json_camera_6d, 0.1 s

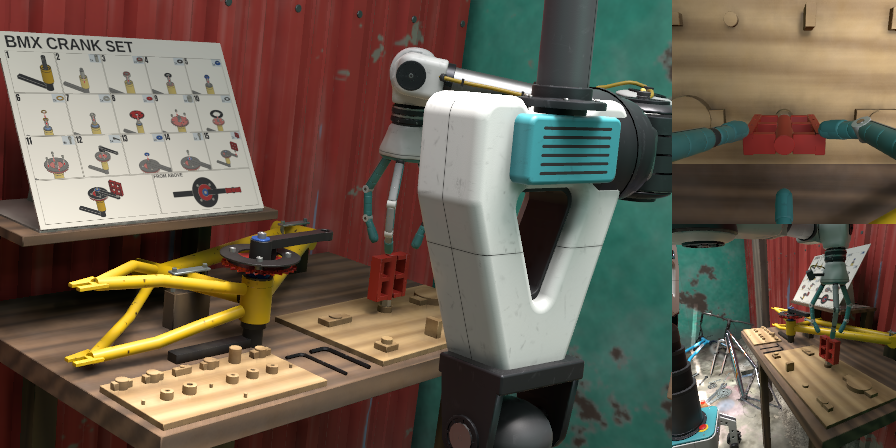R 98 30 1743, -11 97 22, -95 -4 -31, 68, tips 0 -40 199, 35 20 200, -35 20 200. Base. Camera 531, 11 -97 -22
{"arm": {"position": [0.098, 0.030, 1.743], "rotation": [0.289, 0.243, -0.926, -0.951, -0.037, -0.306], "gripper": 0.068, "thumb": [0.000, -0.040, 0.199], "index": [0.035, 0.020, 0.200], "middle": [-0.035, 0.020, 0.200]}, "base": [0.000, 0.000, 0.000]}

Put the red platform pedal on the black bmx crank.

{"arm": {"position": [0.095, 0.047, 1.746], "rotation": [0.289, 0.244, -0.926, -0.951, -0.038, -0.307], "gripper": 0.068, "thumb": [0.000, -0.041, 0.199], "index": [0.035, 0.020, 0.200], "middle": [-0.036, 0.020, 0.199]}, "base": [0.000, 0.000, 0.000]}
